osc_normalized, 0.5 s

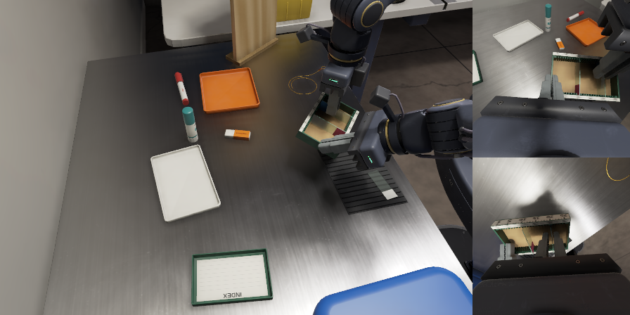R 429 -211 118, 1 0 -100, -58 -82 -1, 10. L 469 -113 105, 66 -46 -59, -57 -82 -1, 2. Camera 675 341 627, -4 -65 -76, -99 11 -4

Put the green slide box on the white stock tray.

[-0.042, 0.023, 0.170, 0.000, 0.000, 0.000, 0.82, 0.000, 0.000, 0.000, 0.000, 0.000, 0.000, 1.00]
